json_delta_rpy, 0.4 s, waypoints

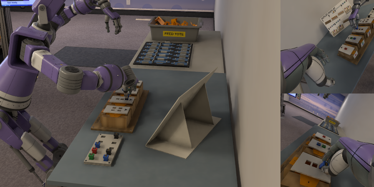R 492 -110 110, -8 29 -95, 34 91 25, 13, tips 15 31 124, 24 57 126, 6 60 125, -10 43 56. L 425 358 317, 0 0 -100, -77 64 0, 48, tips 15 -15 125, 24 -78 125, 6 -79 125, -10 -40 67. Base. Camera 441 -1828 843, 6 92 -39, 100 -7 0

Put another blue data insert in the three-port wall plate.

{"right": {"position": {"x": -3.5, "y": 4.9, "z": -5.1}, "rotation": {"roll": -9.6, "pitch": -5.7, "yaw": 0.7}, "grip": 0.00, "thumb": {"thumb_x": 1.2, "thumb_y": 11.2, "thumb_z": -3.4}, "index": {"index_x": -1.3, "index_y": -6.2, "index_z": -2.1}, "middle": {"middle_x": -0.4, "middle_y": -4.2, "middle_z": -1.8}, "ring": {"ring_x": 0.0, "ring_y": 0.1, "ring_z": 0.0}}, "left": {"position": {"x": 0.0, "y": -0.2, "z": 0.1}, "thumb": {"thumb_x": -0.1, "thumb_y": -0.1, "thumb_z": 0.0}, "index": {"index_x": 0.0, "index_y": -0.2, "index_z": 0.0}, "ring": {"ring_x": 0.0, "ring_y": 0.0, "ring_z": 0.1}}}
